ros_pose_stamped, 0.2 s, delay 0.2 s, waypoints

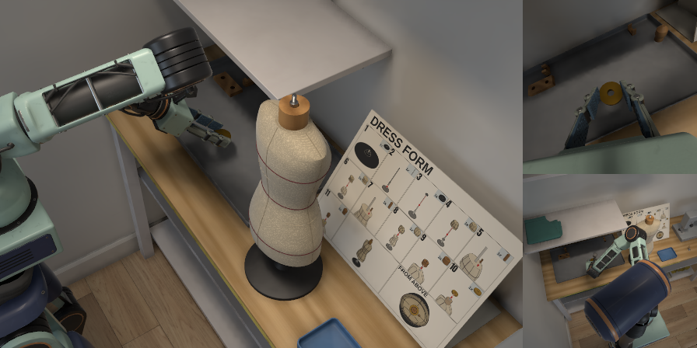R 555 122 76, 69 -15 -71, -21 -98 0, 47. Base. Camera 23 -837 1168, 38 54 -75, 83 -56 1
pose: {position: {x: 0.5551, y: 0.1221, z: 0.0756}, orientation: {x: 0.919, y: -0.096, z: 0.380, w: 0.040}}
gripper: {position: 0.0470}
base: {forward: 0.0000, left: 0.0000, turn_left: 0.000}

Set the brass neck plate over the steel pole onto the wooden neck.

pose: {position: {x: 0.5227, y: 0.0793, z: 0.1574}, orientation: {x: 0.916, y: -0.175, z: 0.354, w: 0.068}}
gripper: {position: 0.0377}
base: {forward: 0.0000, left: -0.0002, turn_left: 0.000}
